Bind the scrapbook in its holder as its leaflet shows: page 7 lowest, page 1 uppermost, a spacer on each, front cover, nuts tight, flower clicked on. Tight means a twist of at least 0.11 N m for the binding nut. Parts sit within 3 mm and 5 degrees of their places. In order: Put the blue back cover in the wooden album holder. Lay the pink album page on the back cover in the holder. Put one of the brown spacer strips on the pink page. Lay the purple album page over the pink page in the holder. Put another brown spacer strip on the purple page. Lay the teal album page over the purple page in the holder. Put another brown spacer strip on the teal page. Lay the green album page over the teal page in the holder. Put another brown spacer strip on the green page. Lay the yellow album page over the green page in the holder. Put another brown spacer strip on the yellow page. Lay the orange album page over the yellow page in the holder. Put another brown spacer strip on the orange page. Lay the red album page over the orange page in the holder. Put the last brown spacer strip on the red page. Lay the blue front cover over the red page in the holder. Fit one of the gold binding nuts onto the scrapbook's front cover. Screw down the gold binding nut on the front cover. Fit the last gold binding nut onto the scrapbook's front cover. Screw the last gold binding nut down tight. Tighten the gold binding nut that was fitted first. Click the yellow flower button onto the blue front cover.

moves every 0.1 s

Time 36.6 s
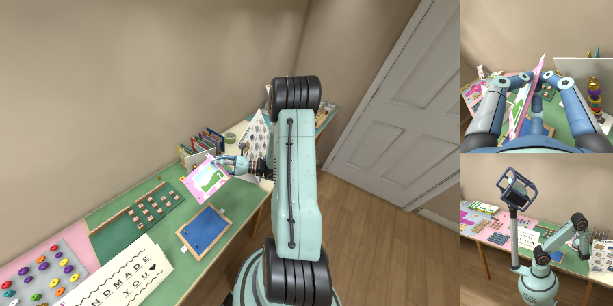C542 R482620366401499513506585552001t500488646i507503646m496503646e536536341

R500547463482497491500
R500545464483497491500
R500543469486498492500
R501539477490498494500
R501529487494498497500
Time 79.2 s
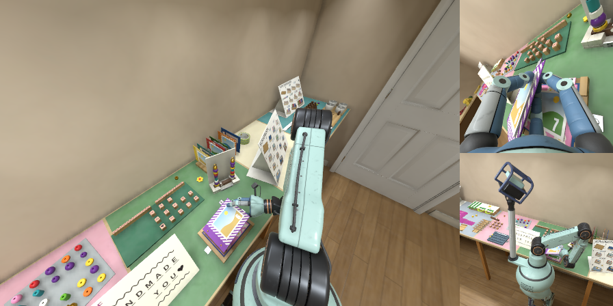C542 R500657340402519511521595522001t500488646i505504646m494504646e560561354

R500511500
R500511499
R500509499
R499505499
hold
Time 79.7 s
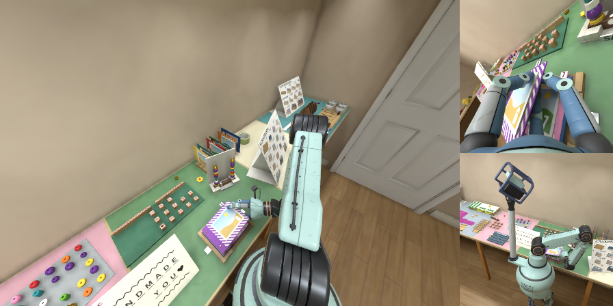C542 R500662340402518511521595522001t500488646i505504646m494504646e561567356

hold
R500500499
hold
R500498499
R500496499
R499494499
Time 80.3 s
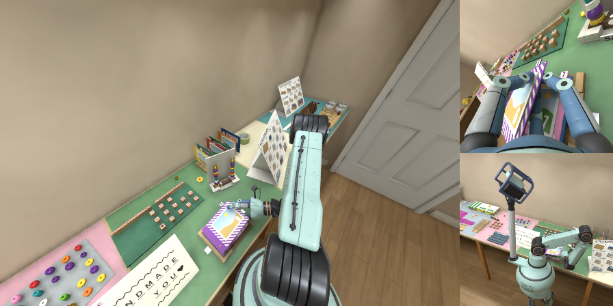C542 R500661340402519511521595522001t500488646i505504646m494504646e561566355

R499493499
R500494499
R500495500
hold
hold
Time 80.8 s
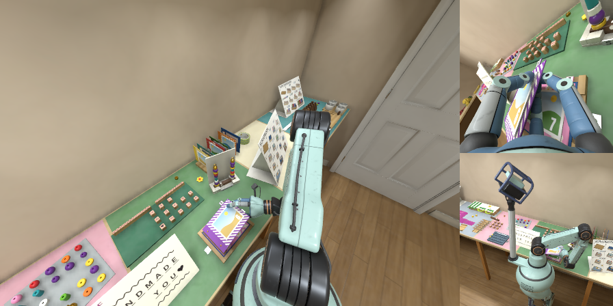C542 R500659340402519511521595522001t500488646i505504646m494504646e560563354

R500500499
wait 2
R500499499
R500497499
R500494499
R500492500
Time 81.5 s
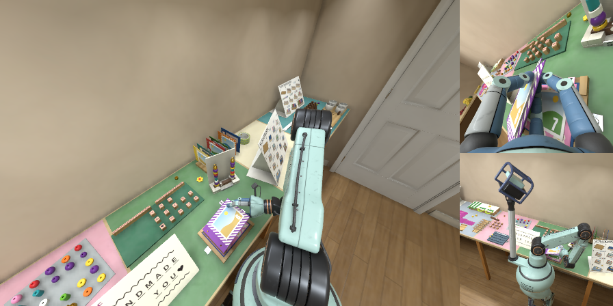C542 R500657340402519511521595522001t500488646i505504646m494504646e560561354

R500493500
R500496500
hold
hold
hold
R499501501
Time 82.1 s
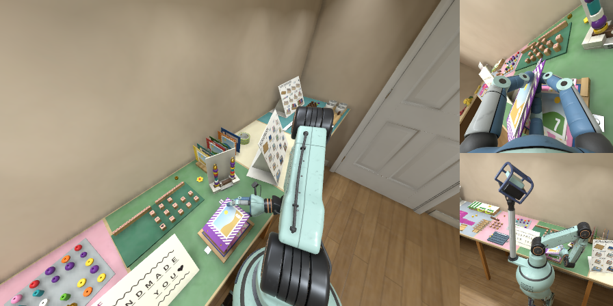C542 R500655340402519511521595522001t500488646i505504646m494504646e560559353

R499502502
R499504501
R500505500
R500506500
R500507500
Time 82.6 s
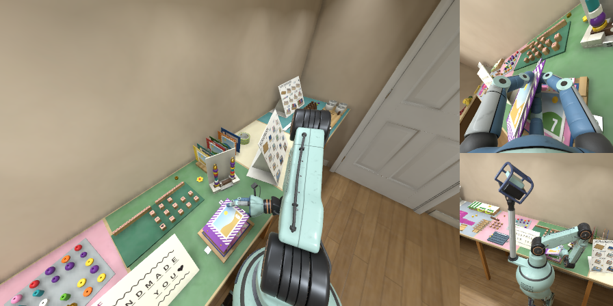C542 R499658340402519511521595522001t500488646i505504646m494504646e560561354

R500510500
R500512500
R500511500
R500508500
R500505500
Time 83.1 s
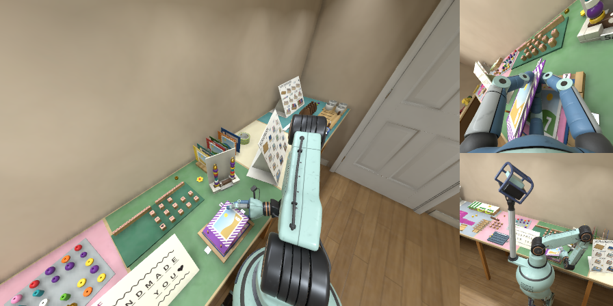C542 R499663340402519511521595522001t500488646i505504646m494504646e561567356

hold
hold
hold
R501500500499499497500t500508496i490494494m509495494
R502500501499498494500t500501500i499500500m501500500
R503500502498496490500t500498500i502501500m498501500
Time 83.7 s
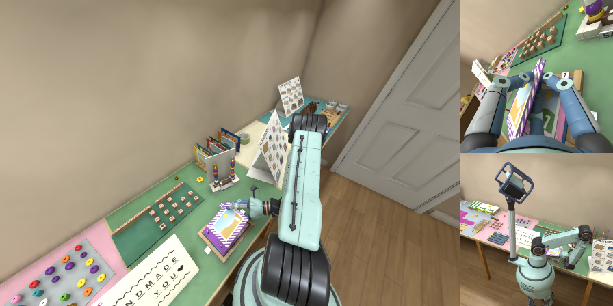C542 R500663340403523510524594522003t500487647i505504647m493505646e560565356

R503502502497493487500t500496500i504502500m497501500
R504503501497488485500t500490499i511506499m491505499
R505505501497483483500t500488499i511506500m489506500
R506506501497477480500t500495500i509504500m491504500
R507508501497474479500t500501500
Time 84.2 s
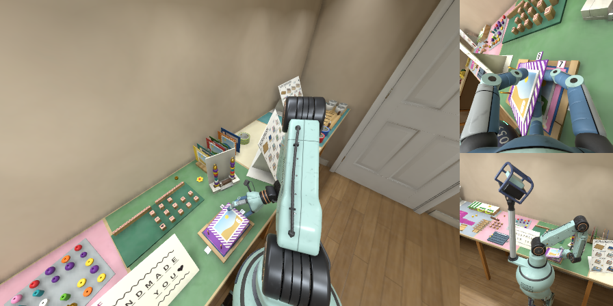C542 R502666340415550483545585527027t500476646i516510646m483510646e548549350

R508509501498474481500m499500500
R507510501498476484500
R506510500499478487500
R505510500500481491500
R505508501501485495500
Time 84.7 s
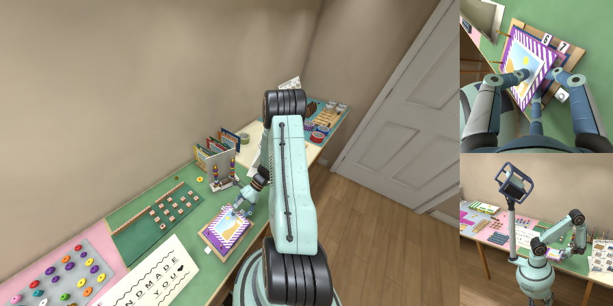C542 R507672339445568452550573546027t500479646i518511646m482511646e534545349

R505506502500490497500
R505502504500495498500
R505499505
R504495504
R503493503
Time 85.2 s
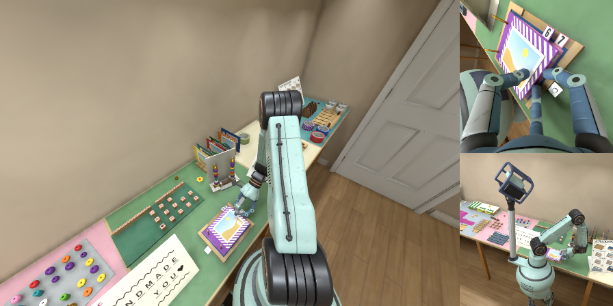C542 R510673341452570447548571551027t500479646i518511646m482511646e532546349

R502490502
R501488501
R501488500
R501488500
R500488501
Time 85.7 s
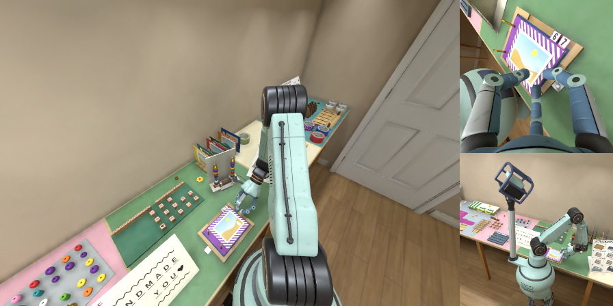C542 R511668341452570447548571551027t500479646i518511646m482511646e533541346

R500488501
R500490500
R500493500
R500497501
hold
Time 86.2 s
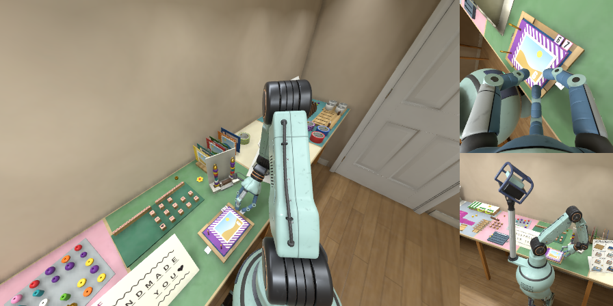C542 R511662342452570447548571551027t500479646i518511646m482511646e533538343

R500500500
hold
R499499500t500499500i501501500m499501500
R492496499501498500500
R482492498501495500500
R467485495502490499500
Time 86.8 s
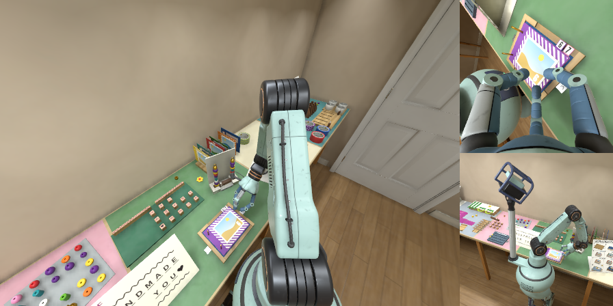C542 R507661341454571446546571554029t500478646i519511646m481511646e529536341

R454479492503486498500
R446477488504483499500
R444477485504482499500
R443479483505482499500
R442480481506482500500
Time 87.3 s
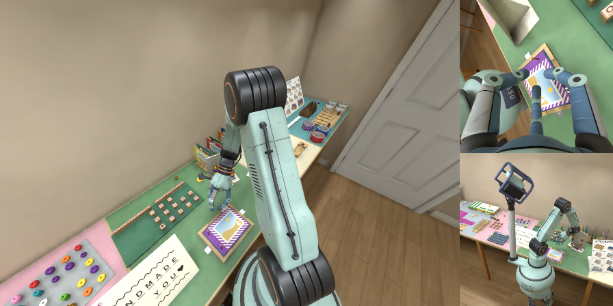C542 R483650335473576441531565569029t500478646i519512646m481512646e509528327

R443482479507483500500
R443484478507483500500
R442487477507483501500
R442489476507484502500
R444491475508486502500
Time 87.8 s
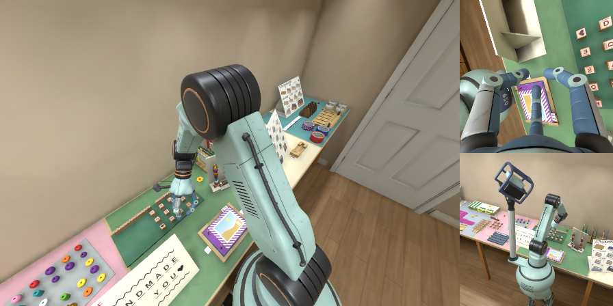C542 R450642322494584447503553584029t500478646i519512646m481512646e495525313

R444492472508486502500
R445495469508486502500
R446497468508487503500
R448498466508489503500
R449499463507489503500
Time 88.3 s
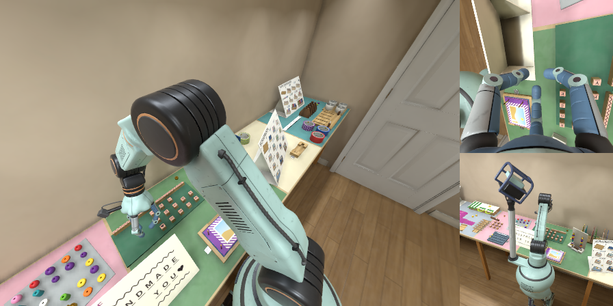C542 R421639306503592461480539590029t500478646i519512646m481512646e481528301

R452502461507489503500
R454504459507490504500
R457505455506491504500
R461506453506491504500
R464508451506491504500
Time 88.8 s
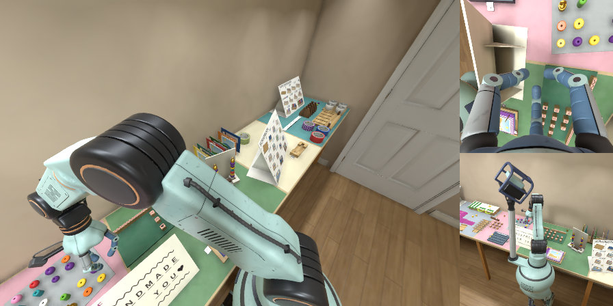C542 R397641283505596474460526588029t500478646i519512646m481512646e467535289

R467510449506491504500
R471511447505491503500
R476512445505492503500
R480514443505492503500
R484515441505492503500
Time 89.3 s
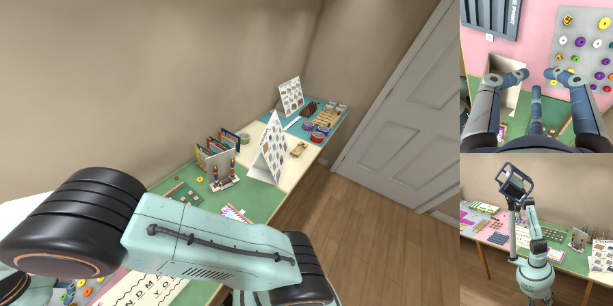C542 R382648254503599485445515582029t500478646i519512646m481512646e457546272

R488516442504492503500
R492517441504492503500
R498518441505492502500
R502518442505492502500
R506518444504492502500
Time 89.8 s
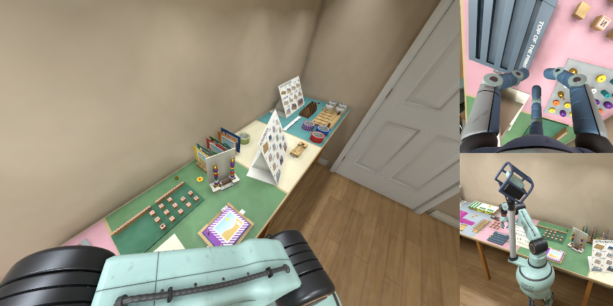C542 R379657223501600495433505574029t500478646i519512646m481512646e452557252

R508518448504493502500
R508514460503495501500
R506509475502496501500
R503504489
R502501497
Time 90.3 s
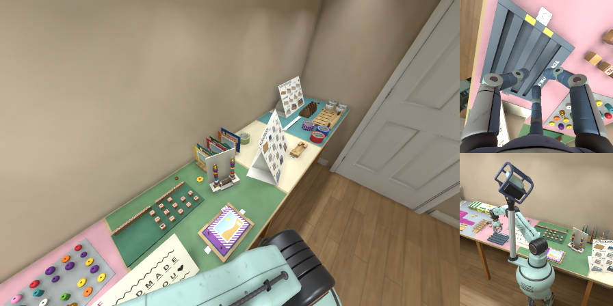C542 R382663205500600500426500567029t500478646i519512646m481512646e453564240

hold
hold
hold
B500502500
B500506500
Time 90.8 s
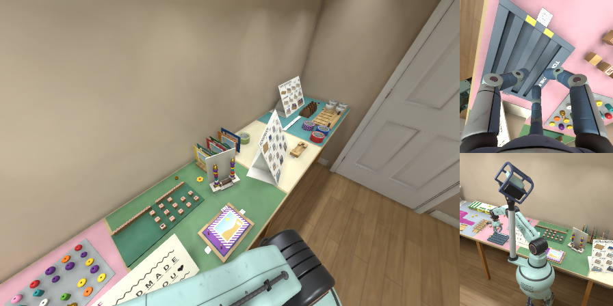C542 R383663204500600500426500567029t500478646i519512646m481512646e453564240

R499501500 B500511500
B500515500
B500519500
B501522500
B501525500
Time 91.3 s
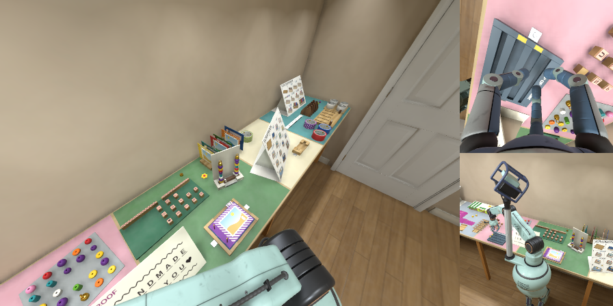C542 R382663205500600500426500567029t500478646i519512646m481512646e454564241

B501528500
B500531500
B500534500
B501536500
B501537500
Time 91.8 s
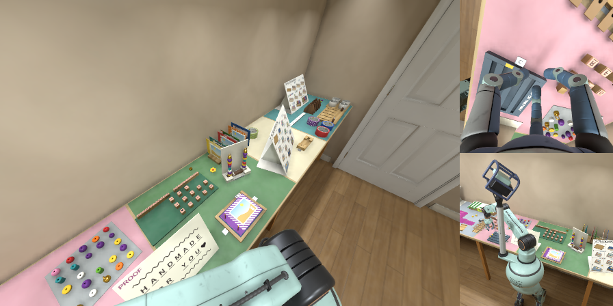C542 R382663205500600500426500567029t500478646i519512646m481512646e453564241

B501538499
B500538499
B500539500
B501538500
B501537500
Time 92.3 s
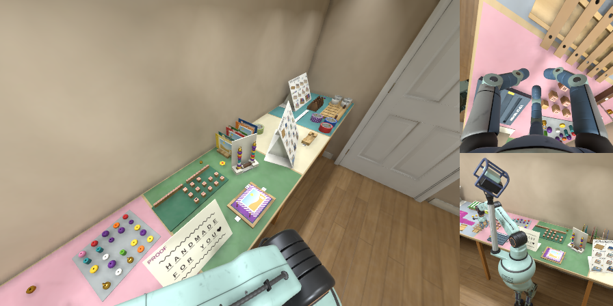C542 R382663205500600500426500567029t500478646i519512646m481512646e453564241

B501535500
B500533500
B500530500
B501528500
B501525500
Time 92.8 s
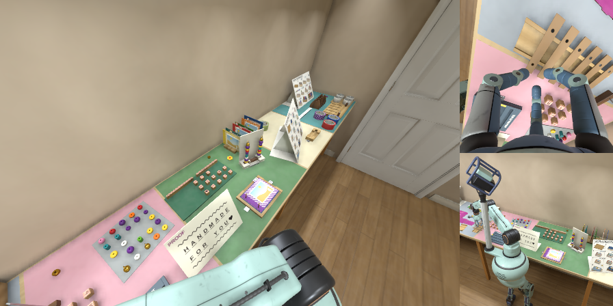C542 R382663205500600500426500567029t500478646i519512646m481512646e454564241

B500521500
B500517500
B500514500
B500510500
B500505500
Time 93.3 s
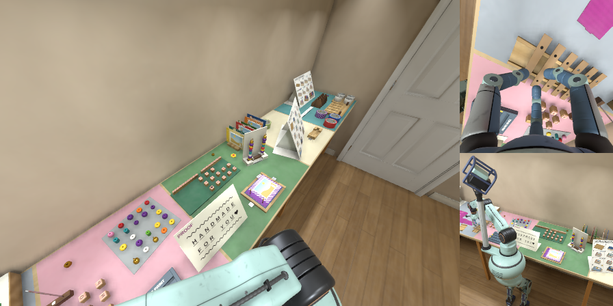C542 R383663205500600500426500567029t500478646i519512646m481512646e453564241

hold
hold
hold
hold
hold
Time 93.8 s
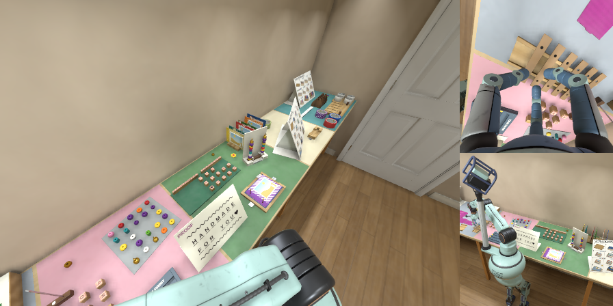C542 R383663205500600500426500567029t500478646i519512646m481512646e453564240

hold
hold
R500504499
R500508498
R500512497
R501515497
